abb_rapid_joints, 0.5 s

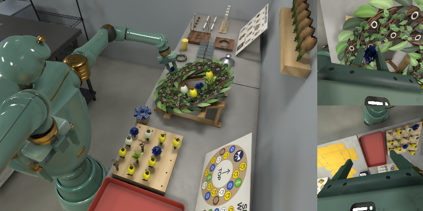R joints 133 42 -79 116 -100 137 -148, 306 -165 432, 0 0 -100, 0 100 0, 110. L joints 93 99 -100 80 122 -64 -97, 376 672 126, 41 -2 -91, 91 1 41, 33. Torso joints 358. Base. Camera 662 -338 971, -24 62 -75, 94 35 -1
T_ROB_R: MoveAbsJ [132.7,42.1,-78.9,116.1,-99.6,136.8,-148.1], vmax, fine, tool0;
T_ROB_R: g_MoveTo 110.0;
T_ROB_L: MoveAbsJ [92.7,99.0,-100.0,79.6,121.7,-64.4,-96.8], vmax, fine, tool0;
T_ROB_L: g_MoveTo 32.7;
Set_torso [358.1];
Set_base [0.0,0.0,0.0];

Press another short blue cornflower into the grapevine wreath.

T_ROB_R: MoveAbsJ [132.7,41.9,-79.0,115.9,-99.6,136.9,-148.2], vmax, fine, tool0;
T_ROB_L: MoveAbsJ [92.0,97.6,-101.2,78.2,122.3,-62.8,-97.8], vmax, fine, tool0;
T_ROB_L: g_MoveTo 30.9;
Set_base [0.1,0.0,0.0];
